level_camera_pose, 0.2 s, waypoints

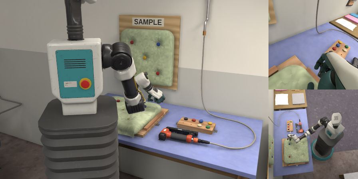R 141 653 1644, -4 94 35, 99 8 -9, 22, tips 17 21 107, 17 73 108, 6 43 74, -10 40 66, -21 39 60. Base. Camera 749, 0 32 95, 100 1 0
R535663661496594535599508491022t500500500i500500500m500500500r500500500l500500500 B500500500

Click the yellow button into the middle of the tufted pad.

R548664655496594534600507494022
